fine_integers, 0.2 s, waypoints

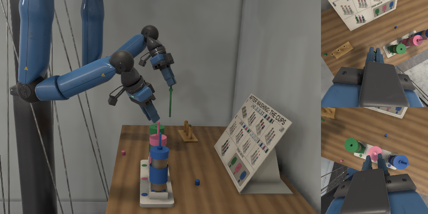R 406 -136 254, 39 34 -85, 66 -75 0, 21. L 427 150 321, 48 -20 -85, -40 -92 -1, 7. Base. Camera 607 -1188 586, -16 95 -27, 98 17 3
40583,-13604,25415,-26723,-10113,-7501,2092,42665,15032,32093,28660,-5996,8089,676,0,0,0

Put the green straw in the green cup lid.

40599,-13593,25412,-26723,-10098,-7519,2092,41906,9926,33562,28523,-6053,8087,0,-5,-5,0
